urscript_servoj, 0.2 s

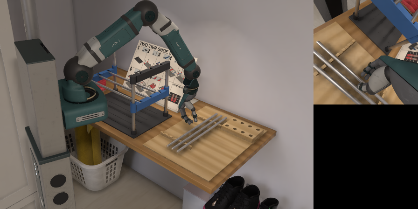R joints 6 47 100 33 -115, 554 -87 71, 20 -57 -80, -27 75 -60, 19, tips 15 30 125, 24 64 126, 6 64 126. Torso joints 698. Base. Camera -290 -1239 929, 43 76 -48, 88 -48 2
servoj([0.1007, 0.8289, 1.7384, 0.5768, -2.0115])
rq_move(205)
set_thumb([0.015, 0.030, 0.125])
set_index([0.024, 0.064, 0.126])
set_middle([0.006, 0.064, 0.126])
set_torso([0.698])
set_base([0.000, 0.000, 0.0000])

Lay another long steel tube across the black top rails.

servoj([0.0996, 0.8305, 1.7381, 0.5745, -2.0114])
rq_move(204)
set_thumb([0.016, 0.029, 0.124])
set_base([0.000, 0.000, 0.0003])
